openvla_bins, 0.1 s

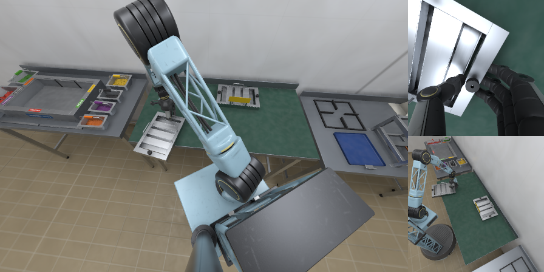R -252 -155 1017, -1 52 86, -10 -85 51, 29, tips 0 -34 176, 30 30 180, 0 19 178, -30 9 174. Base. Camera 836, 0 -51 -86

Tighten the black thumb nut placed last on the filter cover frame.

129 128 128 128 122 118 27 128 128 128 128 130 129 128 128 128 128 127 128 128 128 128
